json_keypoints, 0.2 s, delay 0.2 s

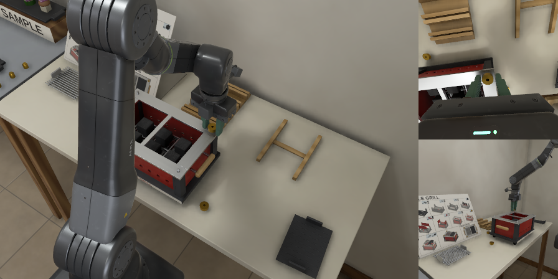R 510 23 157, 0 0 -100, -4 -100 0, 33. Base. Camera -95 -343 984, 53 33 -78, 55 -84 2
{"arm": {"points": [509.3, 23.2, 276.7, 510.7, 49.8, 156.7, 508.4, -3.1, 156.6]}, "base": [0.0, 0.0, 0.000]}

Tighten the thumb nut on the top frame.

{"arm": {"points": [509.5, 23.8, 276.2, 516.3, 31.2, 156.2, 502.8, 16.5, 156.2]}, "base": [0.0, 0.1, 0.000]}
